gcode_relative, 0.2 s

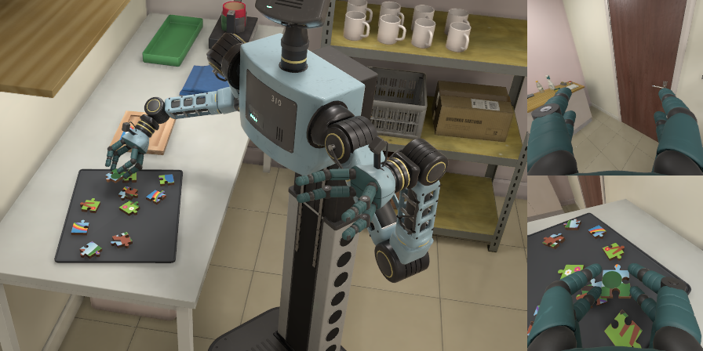R 299 -498 81, 80 22 -56, 27 -96 0, 34, tips 19 -25 131, 19 25 131, -19 29 131, -19 -27 131. L 360 470 627, 99 -8 -7, -9 -99 -12, 112, tips 19 66 131, 19 -66 131, -19 -66 131, -19 66 131. Base. Camera 1016 1119 1381, -50 -62 -60, -80 60 4

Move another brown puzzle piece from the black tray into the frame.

T1 G91 G1 X-25.3 Y-25.1 Z0.3 A-0.1 B-0.2 C-8.3 S34.0
T1 M100 (middle) 0.0 -1.2 -0.5
T2 G91 G1 X-0.3 Y0.0 Z0.1
